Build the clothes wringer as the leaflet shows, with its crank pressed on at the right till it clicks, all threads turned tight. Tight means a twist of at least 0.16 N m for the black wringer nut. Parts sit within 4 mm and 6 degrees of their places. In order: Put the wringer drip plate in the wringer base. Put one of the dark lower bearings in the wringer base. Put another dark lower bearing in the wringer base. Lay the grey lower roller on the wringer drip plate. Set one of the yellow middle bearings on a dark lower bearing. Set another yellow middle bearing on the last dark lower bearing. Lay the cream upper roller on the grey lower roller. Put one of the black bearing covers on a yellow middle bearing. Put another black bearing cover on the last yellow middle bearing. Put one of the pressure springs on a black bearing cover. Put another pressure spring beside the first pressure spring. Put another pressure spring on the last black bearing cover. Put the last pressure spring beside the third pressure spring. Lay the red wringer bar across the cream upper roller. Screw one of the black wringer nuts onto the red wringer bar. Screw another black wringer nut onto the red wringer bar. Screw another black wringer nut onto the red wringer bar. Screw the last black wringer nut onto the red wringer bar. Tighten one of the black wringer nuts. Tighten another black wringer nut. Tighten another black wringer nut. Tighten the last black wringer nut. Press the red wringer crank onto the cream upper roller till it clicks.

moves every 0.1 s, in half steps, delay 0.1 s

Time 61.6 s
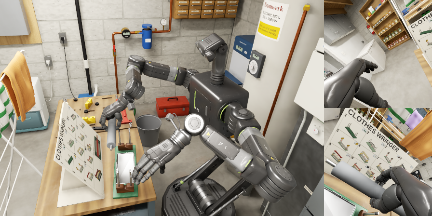C533 R450668469495600499401495485034t515522625i523570626m506570625r490543556l478541551e470622553 L497650387471594481578534553096t515512623i521394624m504394625r487393622l472396602e595642374

R562504432500502496500
R549500449500502496500
R531500470
hold
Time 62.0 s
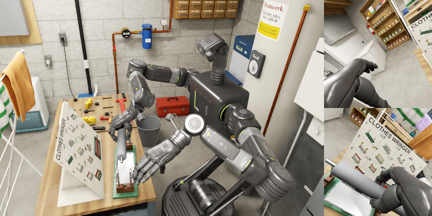C533 R464670453500600500401500486034t515522625i524570626m506570625r490543556l478541551e474622535 L497650387471594481578534553096t515512623i521394624m504394625r487393622l472396602e595642374

hold
hold
hold
hold
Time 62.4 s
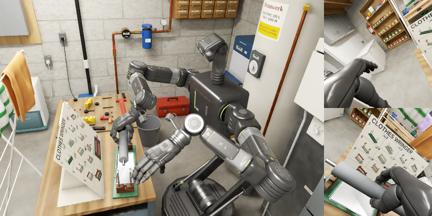C533 R465670452500600500401500486034t515522625i524570626m506570625r490543556l478541551e474622534 L497650387472594481578534552096t515512623i521394624m504394625r487393622l472396602e595642374

R500494504
hold
hold
hold
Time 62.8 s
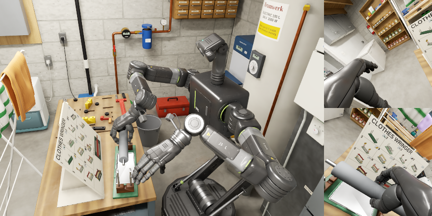C533 R465670452500600500401500486034t515522625i524570626m506570625r490543556l478541551e474622535 L497650387471594481578534553096t515512623i521394624m504394625r487393622l472396602e595642374

R502514503498500501500
R500538504496502500500
R500562504
R499572503e493536497
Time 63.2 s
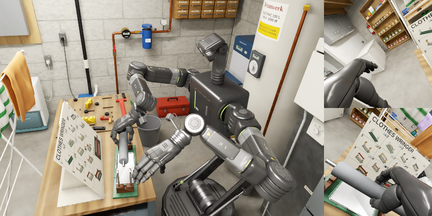C533 R465674452500600498401500487034t515522625i524570626m506570625r490543556l478541551e473625535 L497650387471594481578534553096t515512623i521394624m504394625r487393622l472396602e595642374

R501578502e496536493
R504578502e496540493
R504576502e498542492
R502572503e498544492
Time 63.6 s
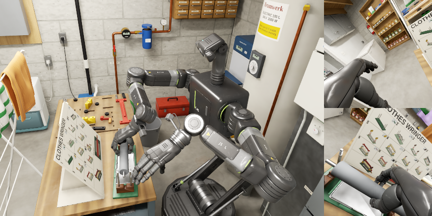C533 R464690452500600498401500487034t515522625i524570626m506570625r490543556l478541551e472633534 L497650387471594481578534553096t515512623i521394624m504394625r487393622l472396602e595642374

R499556503e500532493
R500540504e500524496
R501522502e501514495
R502518503e501512495
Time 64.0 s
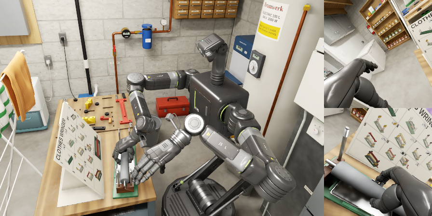C533 R464703452500600498401500487034t515522625i524570626m506570625r490543556l478541551e472640533 L497650387471594481578534553096t515512623i521394624m504394625r487393622l472396602e595642374

R501506502
hold
hold
R502498503t501515496i499492498m500494498
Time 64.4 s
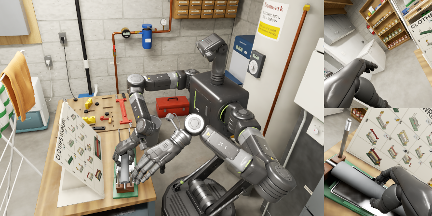C533 R464707452500600498401500487035t515521624i524571626m506571625r490543556l478541551e472642533 L497650387471594481578534553096t515512623i521394624m504394625r487393622l472396602e595642374

R501496502t500499500i500499500m500499500
Ri500501500m500501500
Rt500499500i500502500m500502500
Rt500499500i500502500m500502500
R502494503t500498500i500503500m500503500
R500476504t500493500i500508500m500508500r500498504l500499502
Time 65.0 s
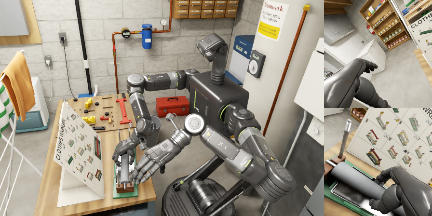C533 R464706452500600498401500487039t515519625i524573626m506573625r490543556l478541551e472642533 L497650387471594481578534553096t515512623i521394624m504394625r487393622l472396602e595642374

R499458505t500492500i500509500m500508500l500498505
R498452508t500495500r500498507l500499504
R494458513r500500504
R483456527497500499500i499500500r500500504l501500502
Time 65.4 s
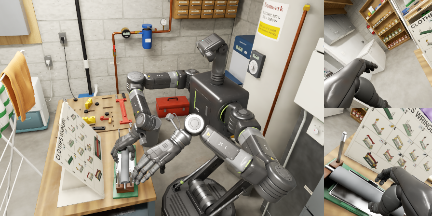C533 R464699453500600498401500487055t515512625i524582626m506581625r490541561l478540555e471639534 L497650387471594481578534553096t515512623i521394624m504394625r487393622l472396602e595642374

R472452543495498499500l500500502e488472554
R461442559492498498500r500500502e488468576
R451434570490498499500r500500502l500500502e490470591
R449430573490500499500e495472595
